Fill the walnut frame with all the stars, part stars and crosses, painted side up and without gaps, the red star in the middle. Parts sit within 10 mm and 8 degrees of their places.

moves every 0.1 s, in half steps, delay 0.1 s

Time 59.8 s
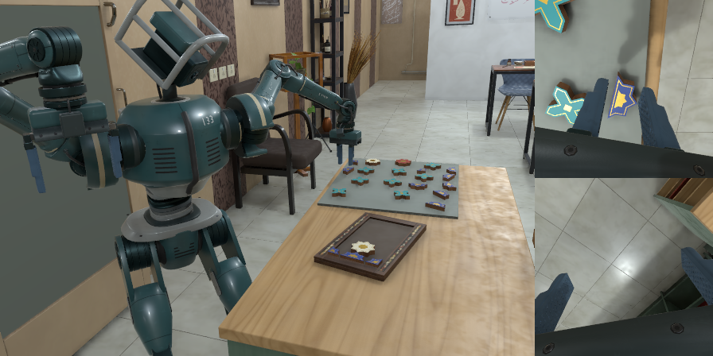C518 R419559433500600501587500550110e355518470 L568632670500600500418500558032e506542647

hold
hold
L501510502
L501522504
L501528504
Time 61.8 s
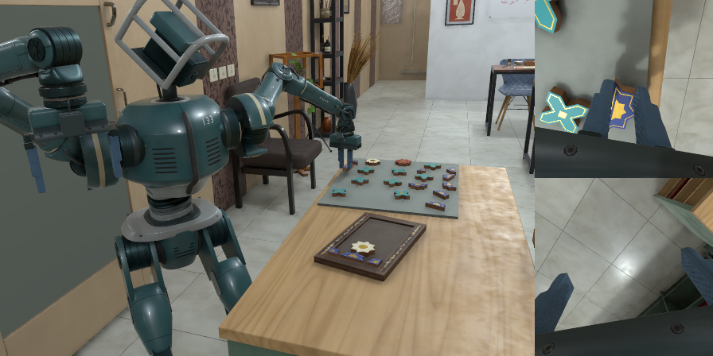C518 R419559433500600501587500550110e355518470 L569635669500600500418500558021e506543647

L497482403
L498486394
L497490393
L495492393
L496492391
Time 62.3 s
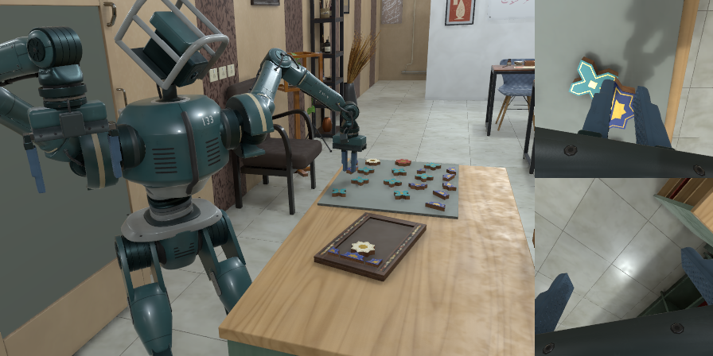C518 R419559433500600500587500550110e355518470 L568631643500600501418499557021e506531642

L497492393
L497494393
L497496393
L497496393497502499500
L495496393
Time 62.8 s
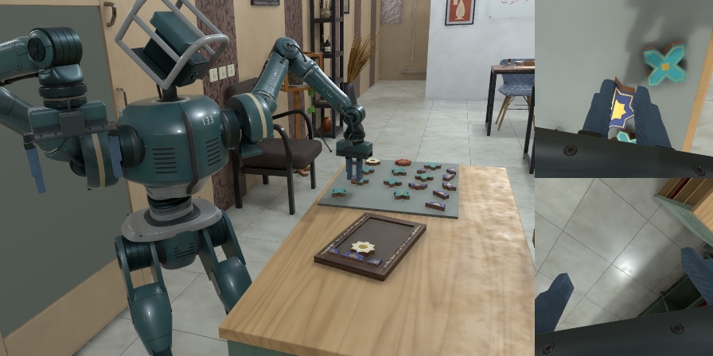C518 R419559433500600500587500550110e355518470 L567629613500600501418499557021e514524634

L494496391e544500473
L497498393
L498498394
L495500393
L496500391
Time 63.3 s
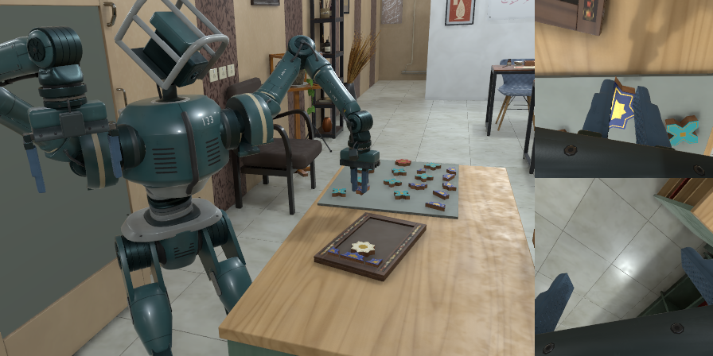C518 R419559433500600500587500550110e355518470 L565628584500600501419500558021e527523626

L496500391
L497500393
L495500393
L497500399
L498500424
